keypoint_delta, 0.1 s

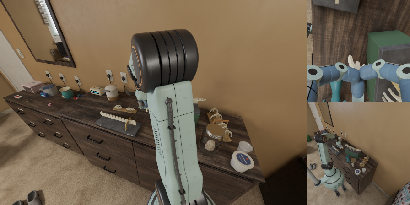R -40 440 566, 17 97 16, 60 -23 77, 2, tips 0 -6 131, 10 4 133, -10 4 133. Base. Head -64 36. Camera 1580, 0 59 81, 100 0 0

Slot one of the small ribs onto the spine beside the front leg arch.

R453517503497500505489503500t500502498i485498490m514498490 B500500500
